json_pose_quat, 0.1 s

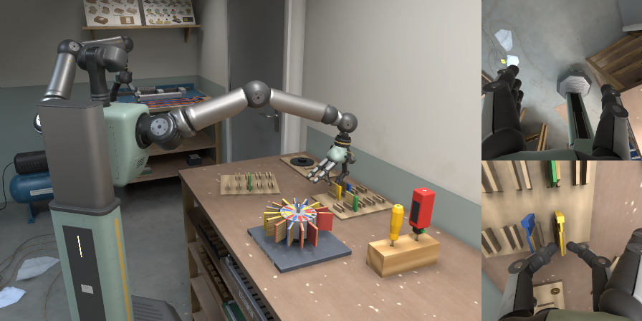R 276 -832 69, -10 13 -99, -58 79 16, 15, tips 0 -17 144, 23 103 129, 0 15 146, -23 103 129. L 606 235 277, 1 0 -100, 0 -100 0, 126, tips 0 76 145, 23 -74 147, 0 -74 147, -23 -74 147. Base. Camera -1155 -841 678, 91 24 -35, 25 -97 -1
{"right": {"position": [0.276, -0.832, 0.069], "rotation": [0.026, 0.311, -0.947, -0.078], "gripper": 0.015, "thumb": [0.000, -0.017, 0.144], "index": [0.023, 0.103, 0.129], "middle": [0.000, 0.015, 0.146], "ring": [-0.023, 0.103, 0.129]}, "left": {"position": [0.606, 0.235, 0.277], "rotation": [0.000, -1.000, 0.000, -0.003], "gripper": 0.126, "thumb": [0.000, 0.076, 0.145], "index": [0.023, -0.074, 0.147], "middle": [0.000, -0.074, 0.147], "ring": [-0.023, -0.074, 0.147]}, "base": [0.000, 0.000, 0.000]}

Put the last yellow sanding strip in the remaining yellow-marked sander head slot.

{"right": {"position": [0.277, -0.832, 0.069], "gripper": 0.012, "thumb": [0.000, -0.014, 0.144], "index": [0.023, 0.103, 0.128], "middle": [0.000, 0.011, 0.146], "ring": [-0.023, 0.103, 0.128]}}
